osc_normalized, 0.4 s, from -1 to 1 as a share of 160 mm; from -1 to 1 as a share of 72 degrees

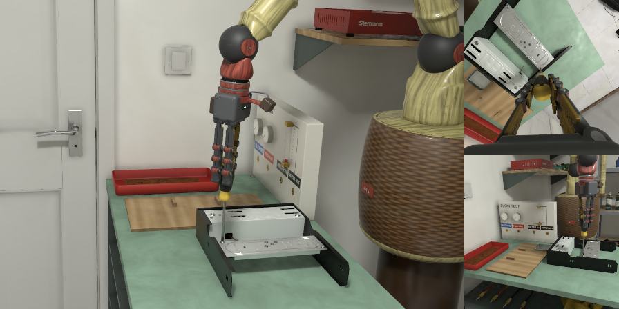R 644 160 228, 4 0 -100, 63 77 2, 31. Camera 976 1344 620, -27 -92 -27, -96 26 5

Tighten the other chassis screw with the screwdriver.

[-0.001, -0.002, 0.000, -0.002, 0.001, -0.123, 0.67]
